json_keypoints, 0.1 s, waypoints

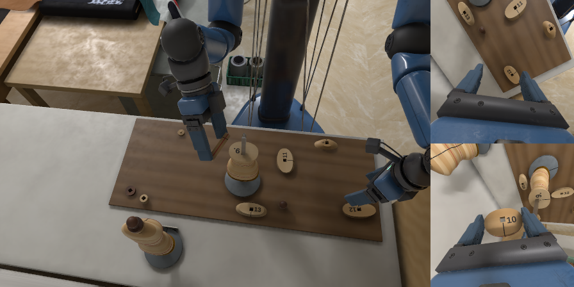R 536 -263 317, 52 22 -83, -83 35 -43, 78. L 593 84 190, -13 -28 -95, -67 73 -13, 79. Base. Camera 848 -216 891, -48 -7 -88, -2 100 -6
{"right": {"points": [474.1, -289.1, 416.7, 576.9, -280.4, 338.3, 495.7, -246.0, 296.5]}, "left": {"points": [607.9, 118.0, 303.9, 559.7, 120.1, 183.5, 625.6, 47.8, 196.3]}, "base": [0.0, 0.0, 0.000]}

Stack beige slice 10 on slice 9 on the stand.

{"right": {"points": [457.7, -274.1, 435.2, 553.8, -242.7, 357.1, 480.4, -256.8, 310.7]}, "left": {"points": [607.2, 117.7, 303.7, 559.4, 120.0, 183.1, 625.1, 47.4, 196.1]}, "base": [-0.3, 0.3, 0.000]}
